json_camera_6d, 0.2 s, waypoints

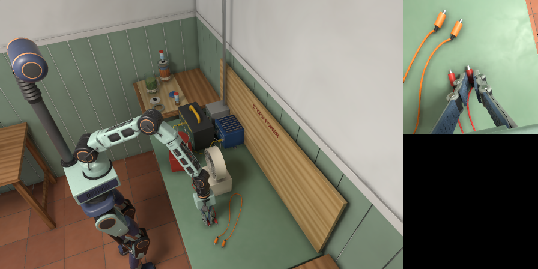R 32 443 1456, 12 85 51, -95 26 -20, 12. Base. Camera 2149, -5 -73 -69
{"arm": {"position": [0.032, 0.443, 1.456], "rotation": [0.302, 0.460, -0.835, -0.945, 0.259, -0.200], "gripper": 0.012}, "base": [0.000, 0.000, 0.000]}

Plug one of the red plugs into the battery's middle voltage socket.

{"arm": {"position": [0.020, 0.414, 1.443], "rotation": [0.295, 0.465, -0.835, -0.948, 0.251, -0.195], "gripper": 0.000}, "base": [0.000, 0.000, 0.001]}
